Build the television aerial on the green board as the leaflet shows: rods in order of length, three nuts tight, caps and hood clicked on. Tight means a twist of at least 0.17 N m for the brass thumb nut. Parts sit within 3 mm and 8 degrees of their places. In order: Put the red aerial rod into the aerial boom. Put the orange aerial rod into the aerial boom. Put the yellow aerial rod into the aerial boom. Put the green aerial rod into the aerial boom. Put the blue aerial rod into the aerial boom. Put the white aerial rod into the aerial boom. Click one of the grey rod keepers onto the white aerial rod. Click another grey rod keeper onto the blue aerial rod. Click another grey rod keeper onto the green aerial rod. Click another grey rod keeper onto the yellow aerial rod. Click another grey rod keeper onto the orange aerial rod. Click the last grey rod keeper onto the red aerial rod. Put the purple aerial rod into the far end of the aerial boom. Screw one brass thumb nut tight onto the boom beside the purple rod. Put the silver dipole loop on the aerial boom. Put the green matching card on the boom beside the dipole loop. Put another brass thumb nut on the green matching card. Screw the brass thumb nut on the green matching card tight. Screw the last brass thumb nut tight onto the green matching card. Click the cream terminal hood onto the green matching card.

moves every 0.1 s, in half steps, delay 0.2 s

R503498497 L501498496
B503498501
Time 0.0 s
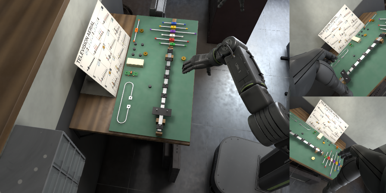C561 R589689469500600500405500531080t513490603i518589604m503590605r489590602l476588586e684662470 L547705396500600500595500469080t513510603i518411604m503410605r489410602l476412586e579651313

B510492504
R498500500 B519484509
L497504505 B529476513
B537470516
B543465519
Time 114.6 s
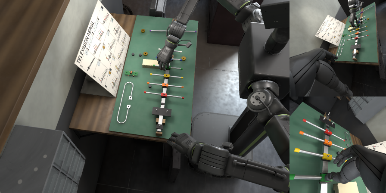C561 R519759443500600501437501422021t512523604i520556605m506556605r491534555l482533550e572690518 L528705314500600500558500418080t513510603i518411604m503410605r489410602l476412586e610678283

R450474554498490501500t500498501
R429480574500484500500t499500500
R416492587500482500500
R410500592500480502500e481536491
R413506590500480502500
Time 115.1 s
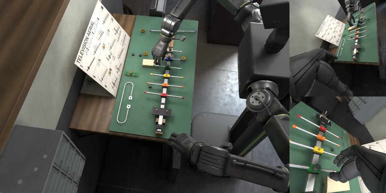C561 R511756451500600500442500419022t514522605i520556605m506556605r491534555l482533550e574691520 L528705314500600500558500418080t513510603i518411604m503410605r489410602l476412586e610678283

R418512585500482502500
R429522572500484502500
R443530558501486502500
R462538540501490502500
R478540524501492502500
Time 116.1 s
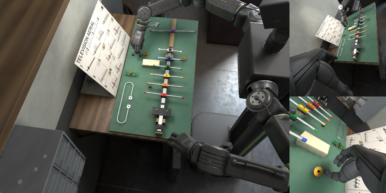C561 R485765476500600499460499409021t513522605i520556605m506556605r491534555l482533550e564707512 L528705315500600500558500418080t513510603i518411604m503410605r489410602l476412586e610678283

R502514500
R504528501
R504538501
R502536500e492512490
R502532500502502500500e494510492
R502522500
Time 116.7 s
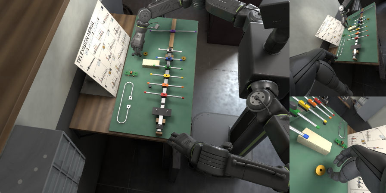C561 R485769476500600499459499409021t513522605i520556605m506556605r491534555l482533550e563709511 L528705314500600500558500418080t513510603i518411604m503410605r489410602l476412586e610678283

R504514501
R502504500500500500500
hold
Rt499504500i500497500m500497500
Rt499507500i500495500m500495500
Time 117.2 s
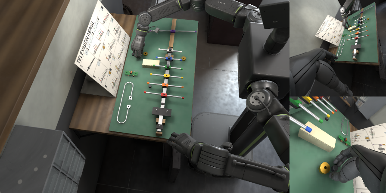C561 R485774476500600500459500409021t513522605i520556605m506556605r491534555l482533550e563711511 L528705314500600500558500418080t513510603i518411604m503410605r489410602l476412586e610678283

Ri500495500m500494500
Rt500503499i500499500m500499500
Rt501508498i500497499m500497499r500500499
Rt501512496i499495498m499495497r500500498l501500498
R504494501t501515495i499493498m499493497
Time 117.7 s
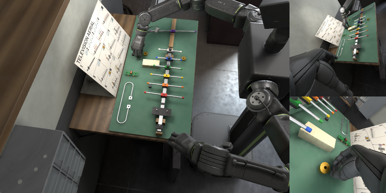C561 R485774476500600500459500409012t512527605i520552605m506552606r491534555l482533550e563711510 L528705315500600500558500418080t513510603i518411604m503410605r489410602l476412586e610678283

R507470498t501513496i499493498r500500498
R513442491r500500498l501500498
R528424468r500500498
R548424444r500500498l500500498e525446526 Le498500500
R566442421e527448525
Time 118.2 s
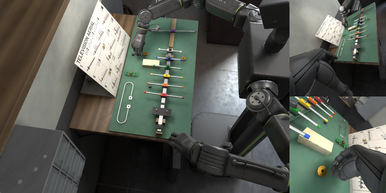C561 R487768475500600500459500409008t512530604i520551605m505551605r492534552l483533547e564708512 L528705315500600500558500418080t513510603i518411604m503410605r489410602l476412586e610678283

R577462409i499493498r500500498l500500498e524458520
R581482402e514464510
R583492403
R580498404r500501498l500501498
R578500407
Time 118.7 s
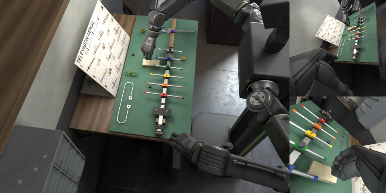C561 R501758456499600501459500409008t512530604i520551605m505551605r492534550l482533545e569697517 L528705314500600500558500418080t513510603i518411604m503410605r489410602l476412586e610678283

R569502418
R560502430
R548502444r500501499l500501499e484478480
R539504458e488478483
R524504477
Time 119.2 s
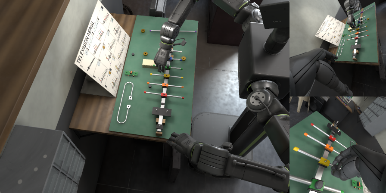C561 R517758437500600501459500409008t512530604i520551605m505550605r492535548l482534543e568691515 L528705314500600500558500418080t513510603i518411604m503410605r489410602l476412586e610678283

R513502491
hold
R502498500
hold
hold
R501504502t501512496i498492497r499501500
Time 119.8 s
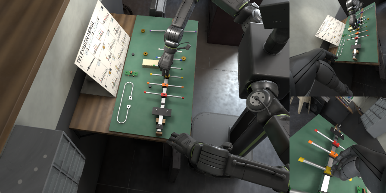C561 R521759432500600500459500409008t512530604i520551605m505550605r492535547l482535542e566688512 L528705314500600500558500418080t513510603i518411604m503410605r489410602l476412586e610678283

R501508504
R503510505
R503512503
R504510501
R502508500t501509497i499494498m500496499
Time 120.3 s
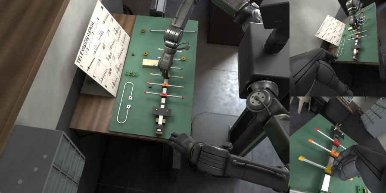C561 R520760432500600500459500409008t512530604i519551605m505550605r491536547l482535542e566689512 L528705314500600500558500418080t513510603i518411604m503410605r489410602l476412586e610678283

Rt500503499i500498499m500499499
Rt500499500i500501500m500501500
Rt500499500i500502500
Rt500499500i500502500m500502500
Rt500498500i500503500m500503500
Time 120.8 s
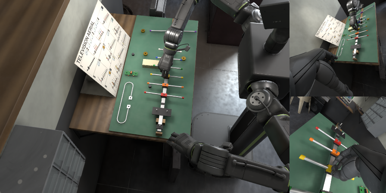C561 R520762432500600500459500409011t512528605i520552605m505551605r491536547l482535542e565689512 L528705314500600500558500418080t513510603i518411604m503410605r489410602l476412586e610678283

Rt500496500i500504500m500504500
Ri500502500m500502500
Rt501497500i500501500m500501500r500500502l500500502
Rm500501500r500498505l500499503
Rr500499503l501498505
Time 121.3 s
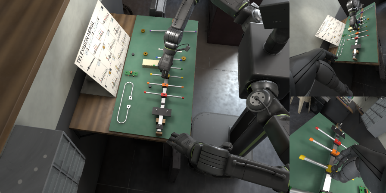C561 R520762432500600500459500409019t512524605i520556605m505555605r491536547l482535542e565689512 L528705314500600500558500418080t513510603i518411604m503410605r489410602l476412586e610678283

R502492500r500499505l500499503
R502484500m501500500r500499504l501498503
R499478496l501499502
R496478489l501499502
R491486479
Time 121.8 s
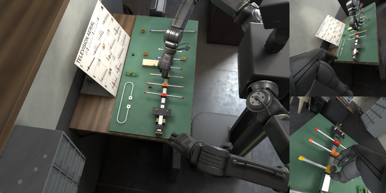C561 R520760432500600500459500409020t513523605i520556605m505556605r491534554l482533548e566689512 L528705314500600500558500418080t513510603i518411604m503410605r489410602l476412586e610678283

R488496474r500500501
R490506481l500501501
R496512491
R500514500
R503512503
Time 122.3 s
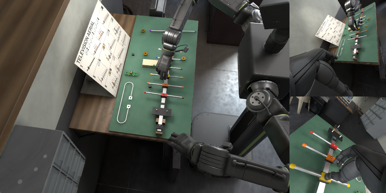C561 R518759428500600500459500409020t513523605i520556605m506556605r491534556l482533550e563688509 L528705314500600500558500418080t513510603i518411604m503410605r489410602l476412586e610678283

R503512503
Rt500499500
hold
hold
R501510502
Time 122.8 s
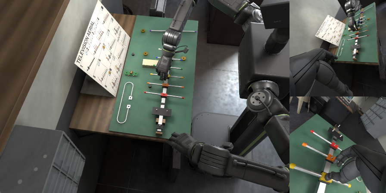C561 R518759428500600500459500409020t512523604i520556605m506556605r491534556l482533550e562689508 L528705314500600500558500418080t513510603i518411604m503410605r489410602l476412586e610678283

Rt500499501
hold
R501508504
R495494513
R481478526498502500500
R459474550498506501500e518502521
R441480574500510502500e521510525
R430490588500512502500e514520520
